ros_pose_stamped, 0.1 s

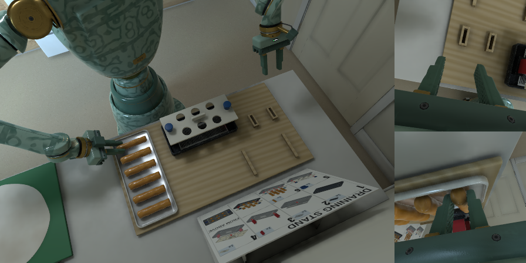R 362 -270 35, 24 68 -69, -94 34 0, 21. L 562 277 180, 42 -15 -89, -33 -94 0, 44. Base. Camera 843 -305 912, -34 28 -89, 68 73 -3
right_pose: {position: {x: 0.3618, y: -0.2705, z: 0.0351}, orientation: {x: -0.528, y: 0.753, z: 0.228, w: 0.320}}
right_gripper: {position: 0.0206}
left_pose: {position: {x: 0.5618, y: 0.2770, z: 0.1805}, orientation: {x: 0.959, y: -0.163, z: 0.227, w: 0.041}}
left_gripper: {position: 0.0443}
base: {forward: 0.0000, left: 0.0000, turn_left: 0.000}

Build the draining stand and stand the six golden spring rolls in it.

right_pose: {position: {x: 0.3612, y: -0.2696, z: 0.0427}, orientation: {x: -0.539, y: 0.748, z: 0.222, w: 0.318}}
right_gripper: {position: 0.0195}
base: {forward: 0.0000, left: -0.0001, turn_left: 0.000}
